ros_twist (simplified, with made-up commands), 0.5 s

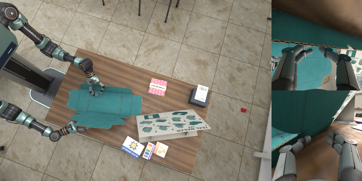R 668 -109 51, 58 81 -9, 81 -58 3, 40, tips 0 -25 144, 12 33 146, -12 33 146. L 652 92 55, 53 -49 -69, 73 68 7, 16, tips 0 15 141, 12 -18 144, -12 -18 144. Base. Camera 1028 -61 1327, -11 22 -97, 90 43 -1

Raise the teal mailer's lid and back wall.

right_twist: {linear: {x: -0.003, y: -0.005, z: 0.000}, angular: {x: 0.00, y: 0.01, z: 0.00}}
right_gripper: {position: 0.051}
right_thumb: {thumb_x: 0.000, thumb_y: -0.018, thumb_z: 0.004}
right_index: {index_x: 0.000, index_y: 0.000, index_z: 0.000}
right_middle: {middle_x: 0.000, middle_y: 0.000, middle_z: 0.000}
left_twist: {linear: {x: 0.004, y: 0.031, z: 0.038}, angular: {x: -0.16, y: 0.22, z: 0.32}}
left_gripper: {position: 0.026}
left_thumb: {thumb_x: 0.000, thumb_y: 0.046, thumb_z: 0.024}
left_index: {index_x: 0.000, index_y: -0.034, index_z: 0.015}
left_middle: {middle_x: 0.000, middle_y: -0.034, middle_z: 0.015}
cmd_vel: {linear: {x: 0.000, y: 0.000}, angular: {z: 0.001}}
